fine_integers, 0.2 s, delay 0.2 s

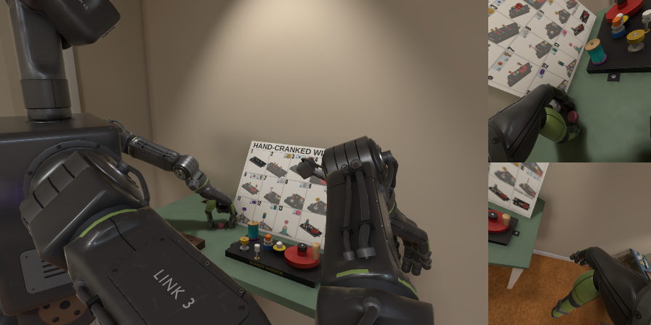R 433 -331 968, -1 0 -100, 100 1 -1, 96, tips 15 -12 123, 21 106 124, 4 106 125, -13 107 122, -28 104 102. L 455 258 815, -1 0 -100, -93 35 1, 34, tips 15 -22 124, 23 -71 125, 7 -72 125, -10 -41 66, -22 -39 59. Base. Camera 17 -589 1264, 52 82 -24, 85 -53 -1
43304,-33107,96763,-22105,-22227,65,9600,1501,-1208,12305,2109,10568,12423,397,10636,12531,-1253,10673,12161,-2814,10439,10221,45526,25822,81506,17807,-25800,-78,3438,1506,-2192,12396,2336,-7099,12515,654,-7162,12511,-962,-4056,6620,-2150,-3934,5920,0,0,0

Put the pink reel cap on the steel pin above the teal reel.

43323,-33094,96762,-22106,-22230,55,9600,1492,-1200,12307,2112,10562,12425,393,10631,12533,-1256,10666,12164,-2816,10434,10224,45525,25808,81537,17804,-25802,-73,2284,1518,-2755,12397,2338,-6421,12520,653,-6310,12517,-963,-4059,6634,-2081,-3943,5941,-9,1,-1
